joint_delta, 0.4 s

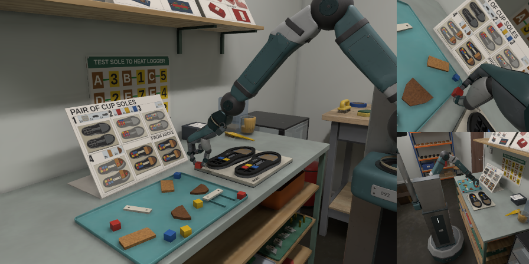R joints 79 32 109 2 -6, 180 -562 72, -6 -2 -100, 27 -96 0, 7, tips 15 31 124, 16 62 125, 7 44 63. Torso joints 630. Base. Camera 889 52 422, -73 -64 -25, -66 75 0

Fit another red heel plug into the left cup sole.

R619498506497497493t501511497i502489496m500500500 B500500500
